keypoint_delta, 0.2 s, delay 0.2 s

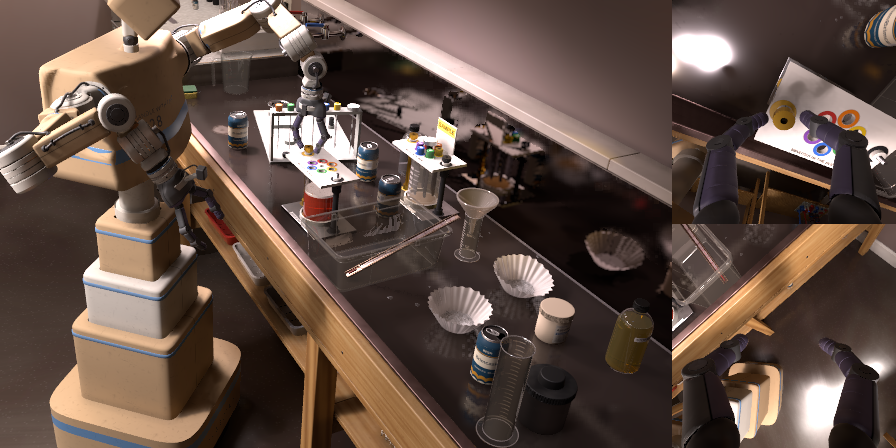R -212 810 1339, 57 82 2, -23 18 -95, 84, tips 0 -51 146, 0 50 146. L -18 862 1906, 0 100 0, 85 0 -53, 36, tips 0 27 146, 0 -26 147. Base. Camera 1059, 3 50 86, 100 -7 0

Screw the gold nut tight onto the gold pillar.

R500500500501500504499501496t500500500i500500500 L500500500510500546489500454t500500500
